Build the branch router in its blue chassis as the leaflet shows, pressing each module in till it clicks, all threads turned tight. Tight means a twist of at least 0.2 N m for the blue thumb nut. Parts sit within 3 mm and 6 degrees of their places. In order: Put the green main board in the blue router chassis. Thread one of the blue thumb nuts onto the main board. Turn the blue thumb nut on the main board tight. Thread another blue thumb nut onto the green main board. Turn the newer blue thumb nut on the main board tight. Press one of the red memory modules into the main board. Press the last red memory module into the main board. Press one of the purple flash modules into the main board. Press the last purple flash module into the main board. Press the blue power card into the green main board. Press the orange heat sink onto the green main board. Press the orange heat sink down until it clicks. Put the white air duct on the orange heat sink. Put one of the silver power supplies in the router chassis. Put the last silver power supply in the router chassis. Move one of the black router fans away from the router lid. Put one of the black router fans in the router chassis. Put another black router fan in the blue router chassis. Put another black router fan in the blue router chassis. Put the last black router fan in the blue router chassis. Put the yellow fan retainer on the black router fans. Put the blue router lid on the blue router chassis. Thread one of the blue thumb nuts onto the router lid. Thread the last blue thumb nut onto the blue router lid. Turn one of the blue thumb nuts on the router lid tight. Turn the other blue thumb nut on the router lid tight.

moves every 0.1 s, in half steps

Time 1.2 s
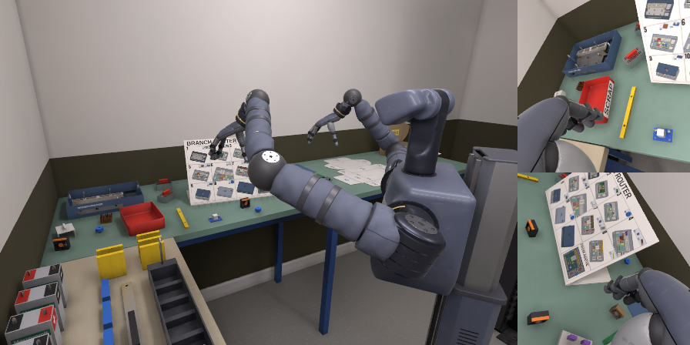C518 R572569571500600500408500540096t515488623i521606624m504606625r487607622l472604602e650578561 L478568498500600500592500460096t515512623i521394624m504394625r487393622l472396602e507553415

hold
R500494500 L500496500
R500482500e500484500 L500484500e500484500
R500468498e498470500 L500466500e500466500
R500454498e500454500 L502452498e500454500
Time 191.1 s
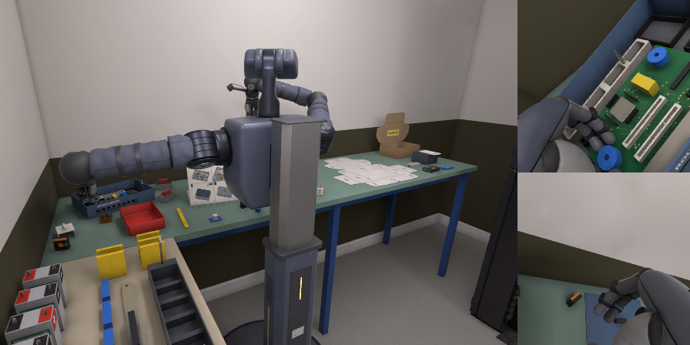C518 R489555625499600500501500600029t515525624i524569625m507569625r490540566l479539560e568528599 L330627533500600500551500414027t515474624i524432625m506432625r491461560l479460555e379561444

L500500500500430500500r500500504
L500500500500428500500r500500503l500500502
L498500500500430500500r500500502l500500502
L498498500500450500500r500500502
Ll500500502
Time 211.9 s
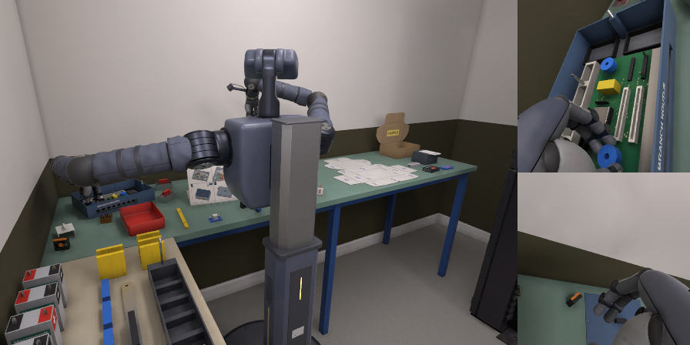C518 R490555625499600500501500600029t515525624i524569625m507569625r490540566l479539560e568528599 L330628533499600499481499402017t518469624i524437625m505437625r491460560l480461555e377567455

L500498502500546498500
L500498502500516500500
Lt499474489r499499498l500499498
hold
L500498502500496500500t499484495i499509497m500508497r500499499l500500499
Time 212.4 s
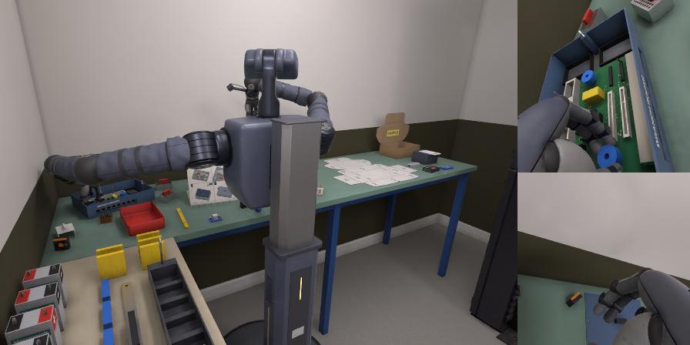C518 R489555625499600500501500600029t515525624i524569625m507569625r490540566l479539560e568528599 L330628533500600500461500408017t518469624i524437625m505437625r490460557l479460552e376568462

L502498502500490500500t500497500i500502500m500501500r501501501l500501501
L502498502500482500500t500501500i500499500m500499500
L500500502500468498500t501502500i500497500m500497500
L500500500500452498500t501502500i500496500m500496500
L502500498500436500500t501502500i500496500m500497500
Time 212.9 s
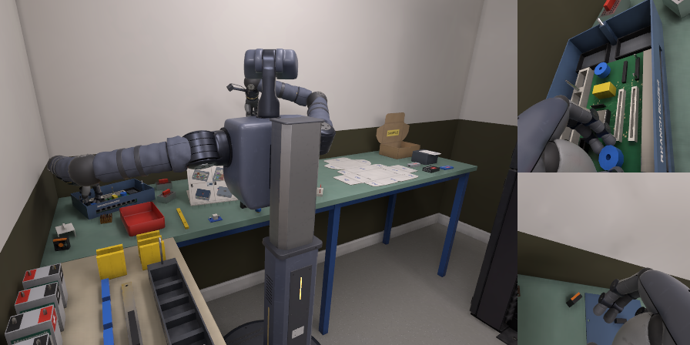C518 R489555625499600500501500600029t515525624i524569625m507569625r490540566l479539560e568528599 L330628533500600500484500401023t518473625i524435625m506434625r491461558l479461553e377566455

L502500498500426502500
L502502500500426500500
L500500502500430500500t498501500r499500502l500500503
L500500502500432500500r499499505
L502498502502432500500t498501500m501499500r499500505l501501503
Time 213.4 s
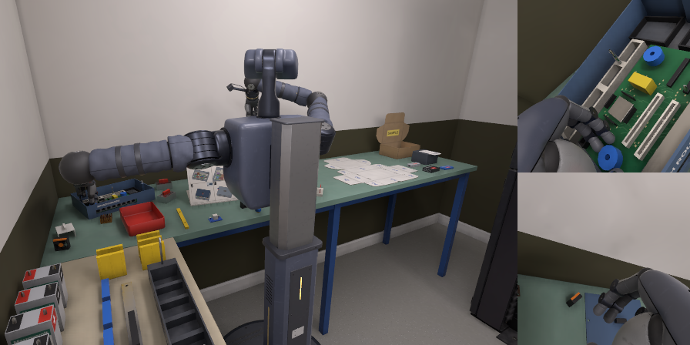C518 R489555625499600500501500600029t515525624i524569625m507569625r490540566l479539560e568528599 L330628533500600499547499412027t517474625i524432625m506432625r490461560l478461555e379561444

L500500498500432500500t498501500r500500503l500500502
L500498500500428500500r500500502
L500498502500430500500t499500500r500500502l500500502
L498500502500454500500
L498500500500482500500l501500502
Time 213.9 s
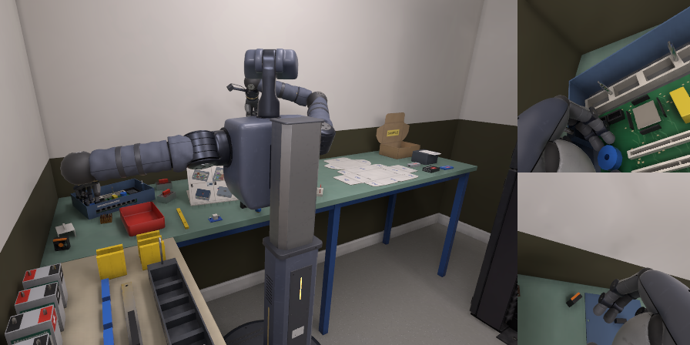C518 R489555625499600500501500600029t515525624i524569625m507569625r490540566l479539560e568528599 L330628533500600500587500451028t515475625i524432625m507432625r490461565l478461558e378562446

Lr500499501
hold
hold
hold
L500500500500506500500t500494500i500505500m500505500
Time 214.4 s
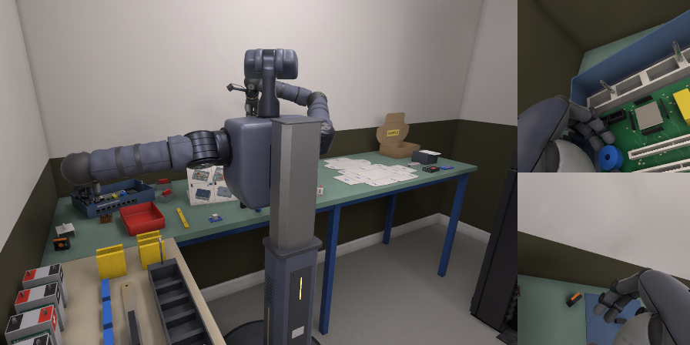C518 R489555625499600500501500600029t515525624i524569625m507569625r490540566l479539560e568528599 L330628533500600500588500452028t515475625i524432625m507432625r490460566l479461559e378562447

L500500500500514500500
L500500500500528500500t500494500
L500500500500542500500t500500499i500502500m500505500
L500500500500556500500t500492498i499503499m500502499
L500500500500562500500t501482494i498509497m499507497r500500498l500499498
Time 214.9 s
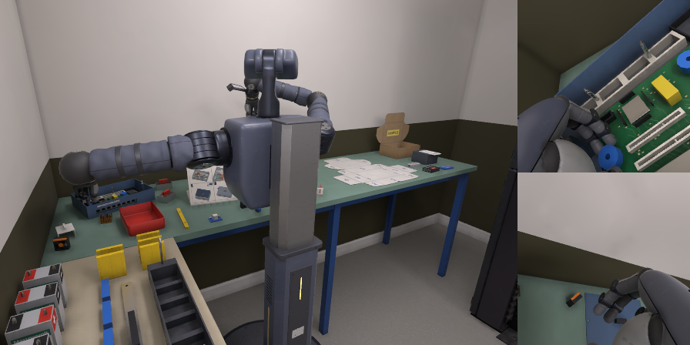C518 R489555625499600500501500600029t515525624i524569625m507569625r490540566l479539560e568528599 L330628533500600499565499424020t516470624i524435626m506436625r491461565l479461559e379561444

L502500500502566500500t502473490i498514495m499511495r500500497l500500497
L500500502500568498500t502473489i498516494m499513494r500500497
L500500502500568500500t500482494i498511496m500508496r500500497l501500498
L500498502500568500500t500481494i498511497m500508497r500500497l501499498e492510532
L502498502500574500500t499477491i497513496m501510496r500500497l501499498
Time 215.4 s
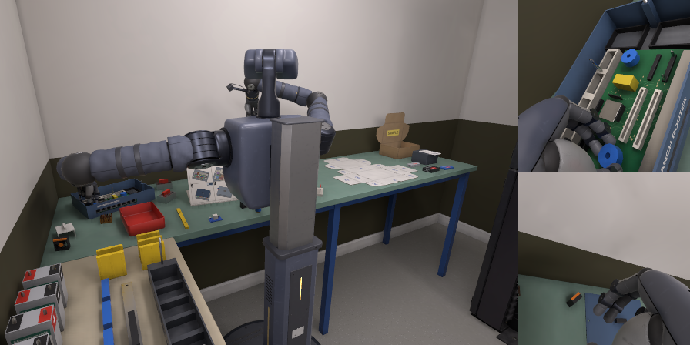C518 R489555625499600500501500600029t515525624i524569625m507569625r490540566l479539560e568528599 L329628533500600499510499400017t518469624i524435625m505437625r491460560l479460555e378563447

L502498502500586500500t498482494i498511497m501507497l500500498
L502500502502588500500t497481493i498512496r500499497l500500498
L504498502502560498500t497478492i498513496m500509496l500500498
Lt496475490i498515495m500510495l500499498
L506498500t495474490r499499499
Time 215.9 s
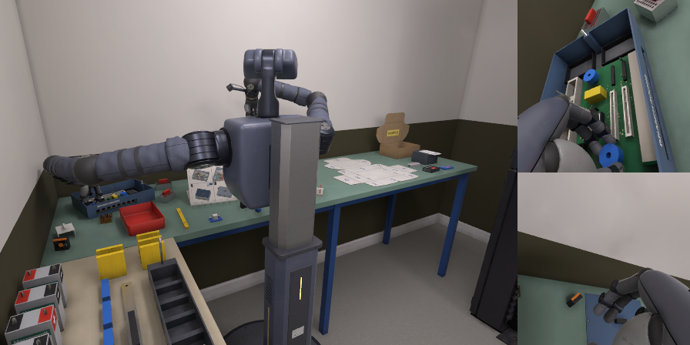C518 R489555625499600500501500600029t515525624i524569625m507569625r490540566l479539560e568528599 L329628533501600501462501408016t520469624i524436625m505438624r491459557l479460552e376568462

Lt494474490r499499499
L506498500498500502500t495480493i498511497m501507497
L506498500498492502500t498493498i499504499m500503499r501500500
L506498500500482500500t500501500i500499500m500499500
L504500500500462500500t501502500i500498500m500498500
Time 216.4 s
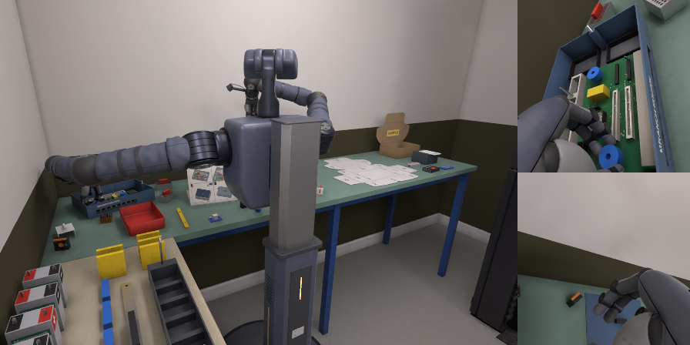C518 R489555625499600500501500600029t515525624i524569625m507569625r490540566l479539560e568528599 L329628533500600500471500404019t519471624i524436625m505437625r491459557l479459552e376568459

L504500500500444500500t501502500i500496500m500496500
L502500498498434500500t501502500i500495500
L500500500498430500500
L500502500500428502500i500497500m500499500
L500502500502430502500t498501500i500500501m501498500r499501504l500500503
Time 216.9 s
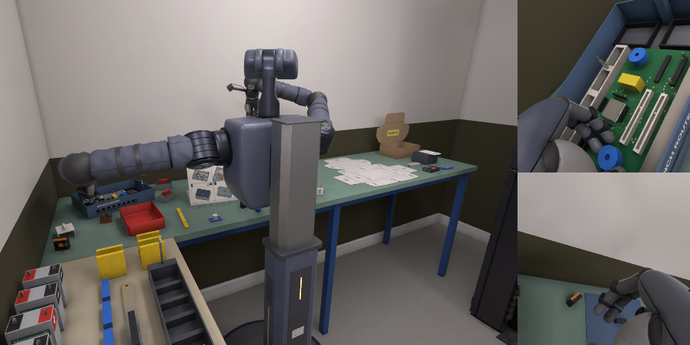C518 R489555625499600500501500600029t515525624i524569625m507569625r490540566l479539560e568528599 L330628533500600499532499405026t519473624i524431625m505434625r491459557l479459552e378562446

L502498500502432500500i500501500l500501503
L502498500500434500500t497501500
L500498500500448500500r500500502l500500502
L498498502502472500500t498501500m500499501r500500502l500500502
hold
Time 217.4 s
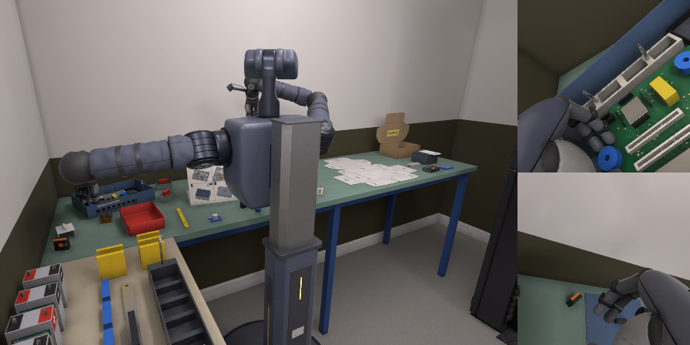C518 R489555625499600500501500600029t515525624i524569625m507569625r490540566l479539560e568528599 L330628533500600500568500427027t516475624i524432625m506432625r490460562l478460556e379561444

Lr500500502l500500502
Lr500500502
Lt499495500i500504500m500506500r500500504l501501503
hold
Lt499495500m500506500
Lt500500499i500504501
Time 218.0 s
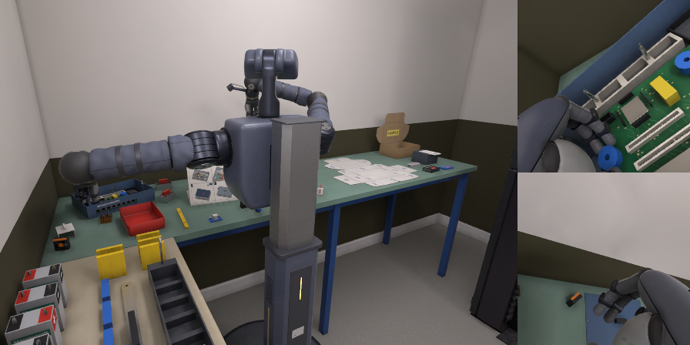C518 R490555625499600500501500600029t515525624i524569625m507569625r490540566l479539560e568528599 L330628533500600500568500427021t515472625i524435625m506436626r490460566l479461559e379561444

Lt501490497i499504499m500505497r500499499l500500499
Lt502480493i498509497m500510495r500500498l500500498
Lt503471489i498512495m500514493r500500497l501500497
L500500500t503476491i498510496m500511495r500500497
L500500500498516500500t502481495i499508498m500508497r500500497l501499497
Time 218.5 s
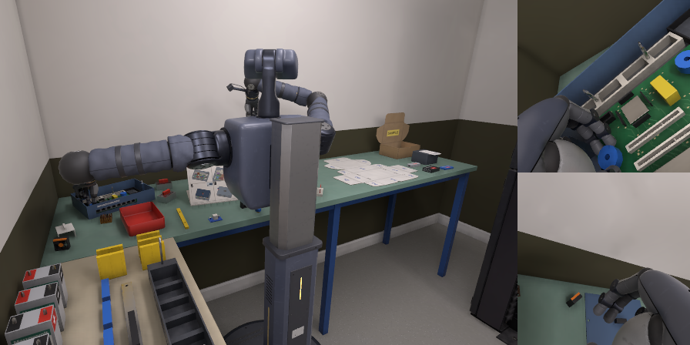C518 R489555625499600500501500600029t515525624i524569625m507569625r490540566l479539560e568528599 L330628533500600500567500426018t515470624i524436625m506437625r491460562l479461557e379561444

L500500500498542500500r500500497
L500500500500560500500r500500497l500500498
L502500502500566500500t499482494i498509497r500500497l500500498
L502500502500570500500t497480493i498511496m500510496l500500498e492506526
L504500502502572498500t494478491i498513495r499499498l500499498
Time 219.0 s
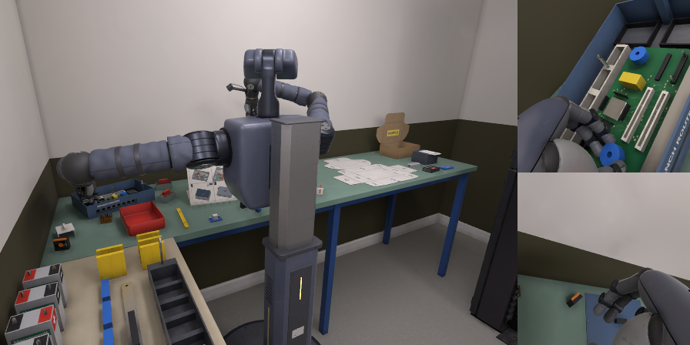C518 R489555625499600500501500600029t515525624i524569625m507569625r490540566l479539560e568528599 L329628533500600500519500402016t523468624i524435625m505439625r491461558l479460553e378562446

L506500502500578500500t492476490i498515495m500510495
L508500503500592500500t490476490l500499499
L508498503500584498500t488477491r500499499l500499499
L510498503500548498500t486477491
hold
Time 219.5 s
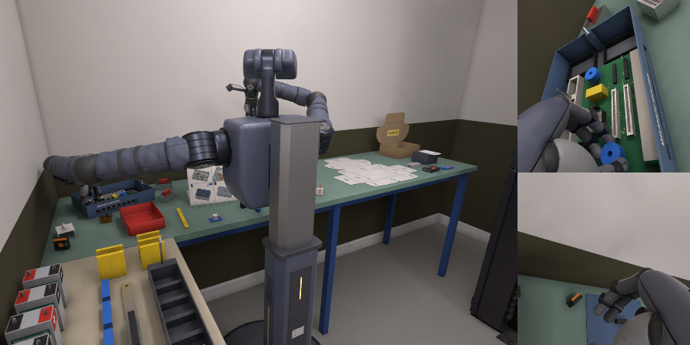C518 R489555625500600500501500600029t515525624i524569625m507569625r490540566l479539560e568528599 L329628533500600501462501407014t526467623i523435625m504442624r490459557l478459552e376568462

Lt483476490m501506497r500498499
Lt482477490
L510498501498500500500t492487496i499509498m501504498r500499500
L510498501498492500500t499499500i500501500m500501500r500501500
L510498499498476498500t500501500i500499500m500499500
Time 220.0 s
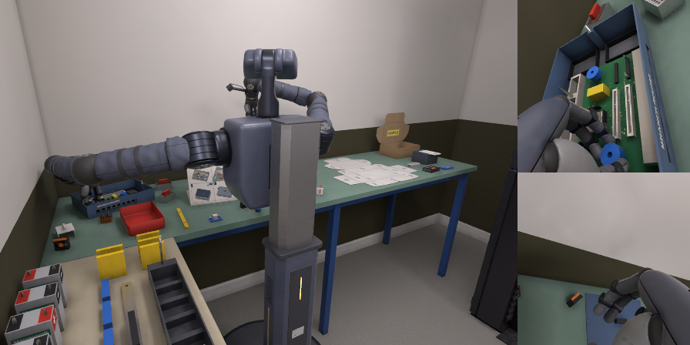C518 R489555625500600500501500600029t515525624i524569625m507569625r490540566l479539560e568528599 L329628533499600500468500405016t526469624i523435625m504441624r490458556l478459551e376567460

L508500499498456498500t500502500i500497500m500497500r500501500
L506500498500440500500t500503500i500495500m500496500
L506500498500432500500
L504500498498428500500m500497499
L502502500500428500500i500501500
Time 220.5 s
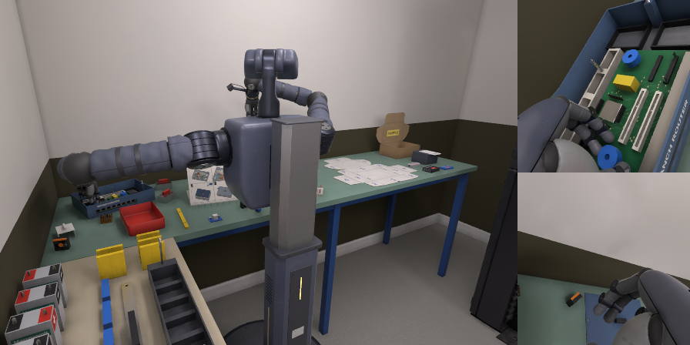C518 R490555625499600500501500600029t515525624i524569625m507569625r490540566l479539560e568528599 L330628533500600499525499403024t526472624i523430625m504436624r490459556l478459551e378563447

L500500500500432500500i500502500
L500500500500434500500
L500498500502436500500t495502500m501497501r500502503l500500503
L500498500502458500500t492502500r500501506l500501503
L500498500500482500500t492502500m502497501l501503504
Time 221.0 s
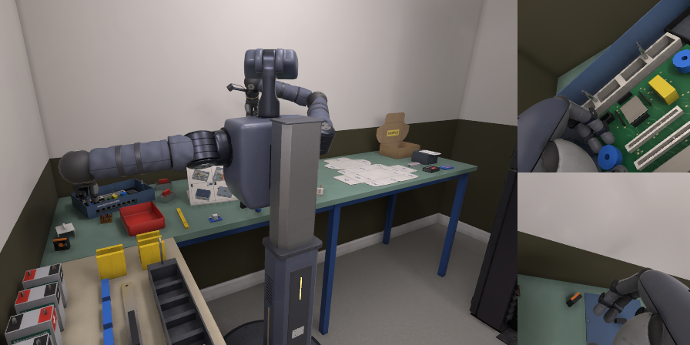C518 R489555625499600500501500600029t515525624i524569625m507569625r490540566l479539560e568528599 L330628533500600500568500426026t520474624i523432625m505433624r491460561l478459554e379561444

Lt494501500r500500503l501502505
Lm501499501r500500502
Lt497498500i500503500m501502501r500500504l500500504
L500500500t498496500i500505500m500504500l500500502
Lm500505500
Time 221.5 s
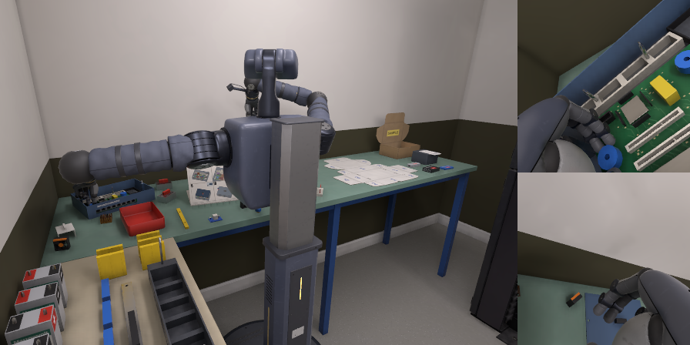C518 R489555625499600500501500600029t515525624i524569625m507569625r490540566l479539560e568528599 L330628533500600500568500427022t515472624i523435625m506434625r491461565l479461560e379561444

Lt500497500i500505500m500505500
Lt501497499i500502499m500502499
Lt501486496i499507498m500506497r499499498l500499498
Lt502476492i498511496m499511495r500500497l501500497
Lt503474490i498513495m499513494l501500497
L500500500500504500500t503474490i498513495m499513494r500500497l501500497
L500500500500526500500r500500497
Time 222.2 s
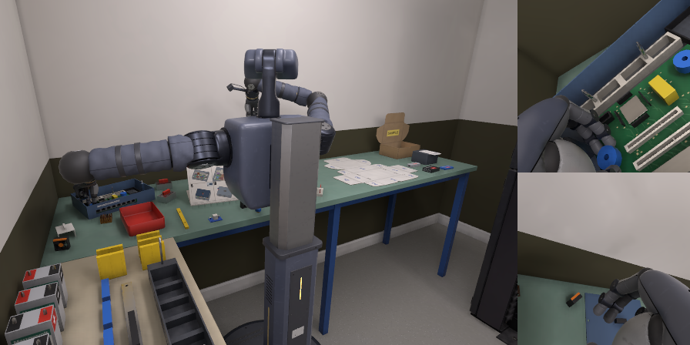C518 R489555625499600500501500600029t515525624i524569625m507569625r490540566l479539560e568528599 L330628533500600500566500425017t516470624i523438625m506437625r490460562l479461556e379561444

L500500500500550500500t502474490m500513495l500500498
L500500500500564500500i498513496r500500497l500500498
L500500500500568500500
L502498502500570500500t495475490i499515495m500510495r500499498l500499498e494508526
L504500502500572500500
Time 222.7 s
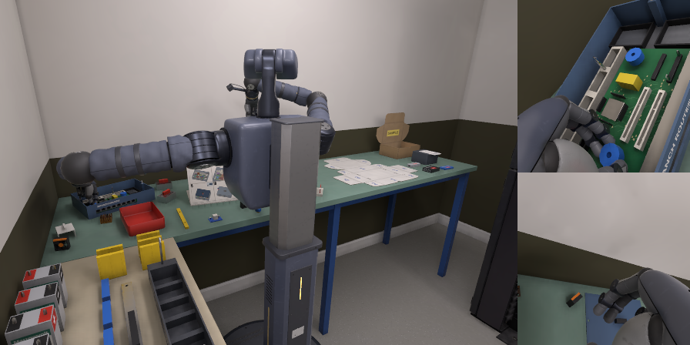C518 R489555625499600500501500600029t515525624i524569625m507569625r490540566l479539560e568528599 L329628533500600499514499401016t524469623i523435626m506440624r491460558l479460553e378562447

L506500502500584500500t489475490i499517494m500509496r499499499l500499498
L508500503500596500500
L510498501500572498500t488476491m501505498r499499499l500499499
L512498501500532498500
Lt484476491i497519494m501502499r500499499l500499499
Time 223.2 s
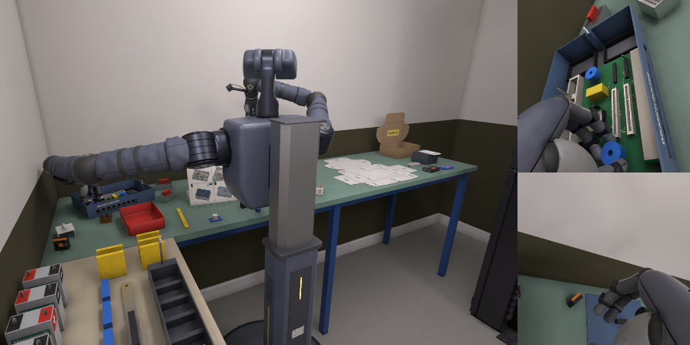C518 R489556625500600500501500600029t515525624i524569625m507569625r490540566l479539560e568528599 L328628533500600501463501407013t525468623i525435626m505444623r490459557l478459551e376567462

Lt484476490i497518494r500498499
Lt483476490
L510498501t486477490
Lt494490497i499509498m501501499
Lt501500500i501500500m500499500r500501500
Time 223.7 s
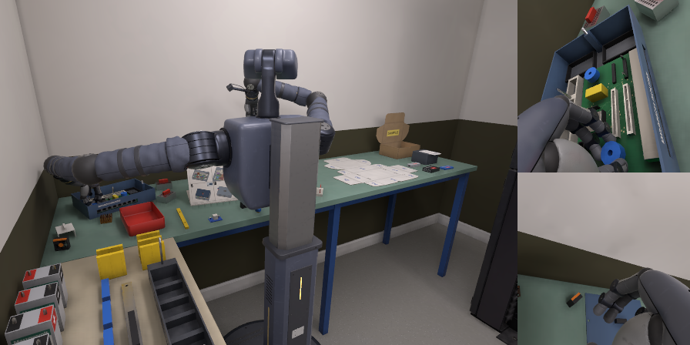C518 R489555625499600500501500600029t515525624i524569625m507569625r490540566l479539560e568528599 L329628533500600501462501407014t526468623i525434626m505443624r490457556l478458551e376567462

Lt500502500i500498500m500498500
Lt499503500i500497500m500497500
Lt498503500i500495500m500495500
Lt495505500i500494500m500490501r500501502l500501502
Lt492505501m501488502r500501506l501502505
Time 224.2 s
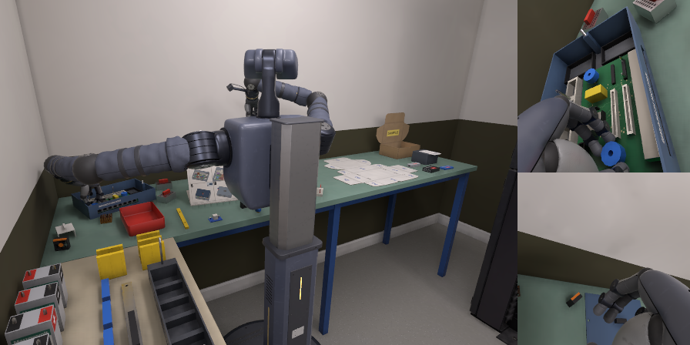C518 R489555625499600500501500600029t515525624i524569625m507569625r490540566l479539560e568528599 L330628533500600501461501408024t524473624i524432625m505436624r490459557l478459552e376568462

Lt492504501i499494500m502490502r500501506l500501504
Lt492503501m501496501r500501503l500501503
Lt494502500m501500500r500500502l501502503
Lt495501500r500500502
L498500498t496502500r500500502l501501503
L498482498i501500500m500501500r500500502
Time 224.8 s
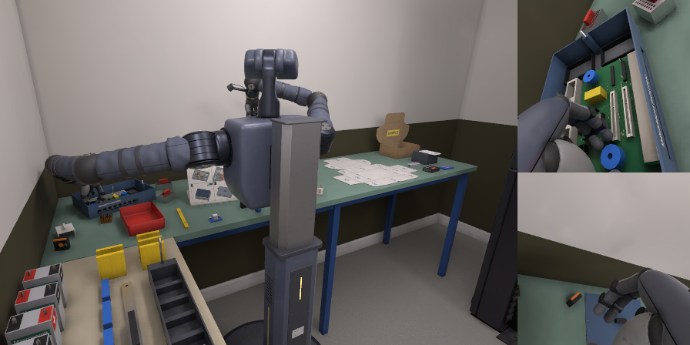C518 R490555625499600500501500600029t515525624i524569625m507569625r490540566l479539560e568528599 L330628533500600500461500408031t514475624i523427625m507430625r490460564l479462558e376567462

L498456498r500500502
L498442498i500503500r500500502l500499501
L500444500t501500500i500504500
L502462502t502499500
L502484502
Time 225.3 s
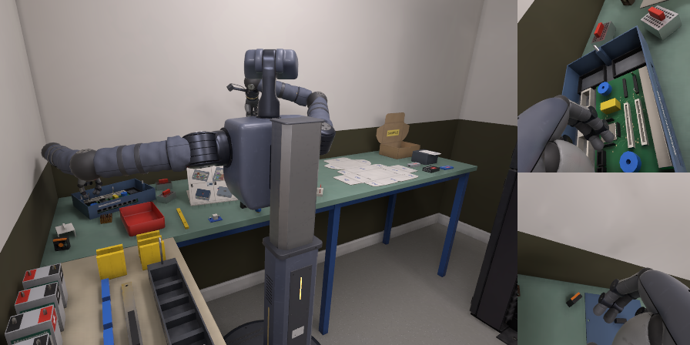C518 R490555625499600500501500600029t515525624i524569625m507569625r490540566l479539560e568528599 L330616533500600500461500408031t513477625i524430625m507431625r490460566l479461559e375564460

L500498500t502499500
hold
hold
L500484500
L500460500
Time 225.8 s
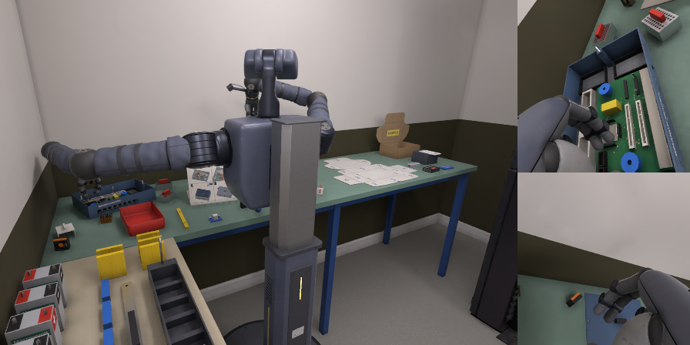C518 R489555625499600500501500600029t515525624i524569625m507569625r490540566l479539560e568528599 L330614533500600500461500408030t515476625i524431625m507431625r490460566l479461559e375563460

L512434501500502500500
L530416504500504500500e499472482
L562424508500506500500e502470464
L595454512500508500500
L613482513500508500500
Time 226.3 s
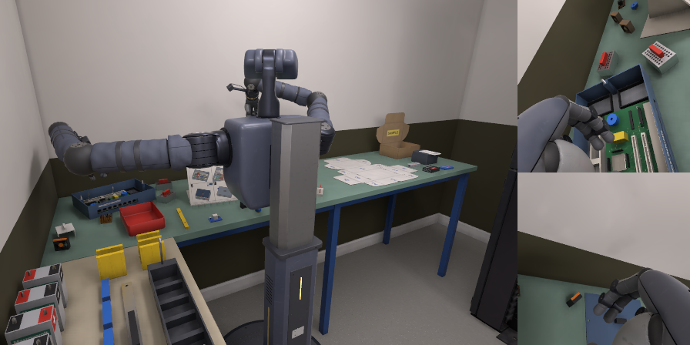C518 R489555625499600500501500600029t515525624i524569625m507569625r490540566l479539560e568528599 L342597535500600500457500410030t515476625i524431625m507431625r490460566l479461559e376558453

L619494514500510500500
L617502516500510498500
L615512516500510498500
L597528512500508498500
L574548509500506498500
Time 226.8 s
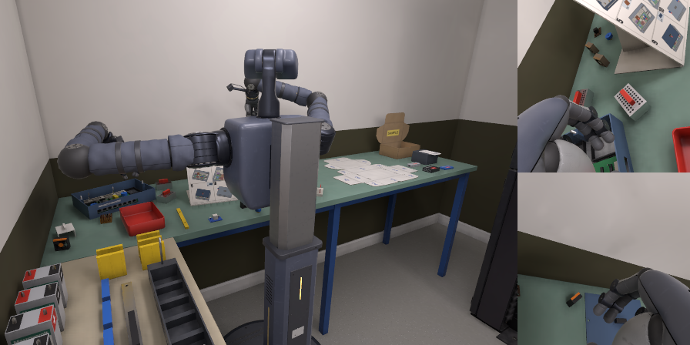C518 R490555625499600500501500600029t515525624i524569625m507569625r490540566l479539560e568528599 L372599539499600500450499413030t515476625i524431625m507431625r490460566l479461559e378557444

L544554505
L516548503
L502530500
L500512500
hold
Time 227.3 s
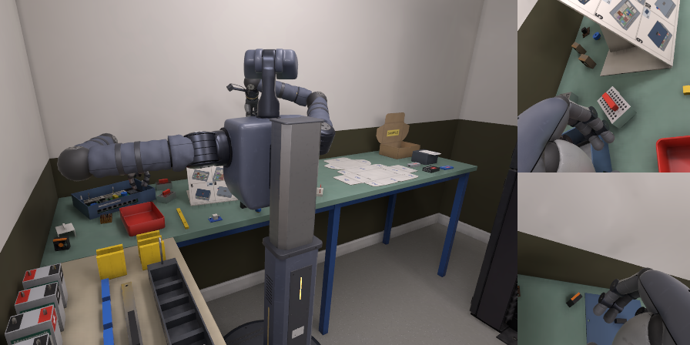C518 R489555625499600500501500600029t515525624i524569625m507569625r490540566l479539560e568528599 L378609540500600500449500414030t515476625i524431625m507431625r490460566l479461559e379558444

hold
B499500500
B492500500
B480500500
B466500500
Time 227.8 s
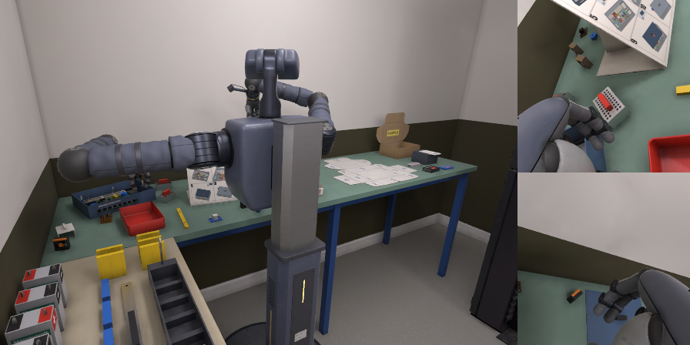C518 R491556621500600499501501600029t515525624i524569625m507569625r490540566l479539560e570528596 L380610536500600499449500414030t515476625i524431625m507431625r490460566l479461559e380558440

B455500499
B446500499
B440500500
B437500500
B438500500
